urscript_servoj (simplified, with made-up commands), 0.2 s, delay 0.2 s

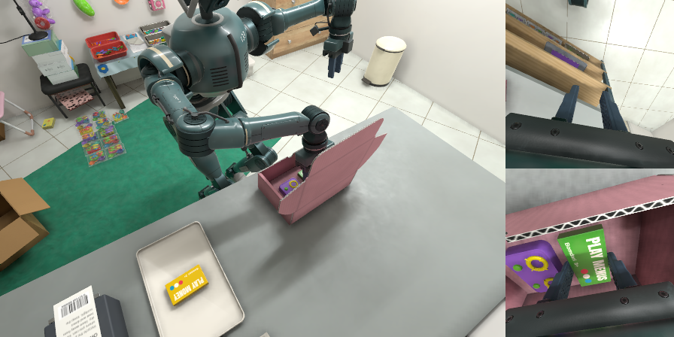R joints 98 22 -101 86 -98 79 -101, 551 -82 21, 27 -6 -96, 23 97 0, 54. L joints 105 67 -80 123 -78 103 -122, 373 268 151, 13 0 -99, 0 100 0, 35. Torso joints 249. Base. Camera 713 -537 661, -42 44 -79, 74 67 -2
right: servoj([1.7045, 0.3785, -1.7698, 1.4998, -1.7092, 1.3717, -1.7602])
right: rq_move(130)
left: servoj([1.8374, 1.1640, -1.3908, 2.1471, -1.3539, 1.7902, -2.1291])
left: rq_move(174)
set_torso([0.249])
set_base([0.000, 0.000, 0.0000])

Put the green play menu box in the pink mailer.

right: rq_move(98)
set_base([0.000, 0.000, -0.0004])
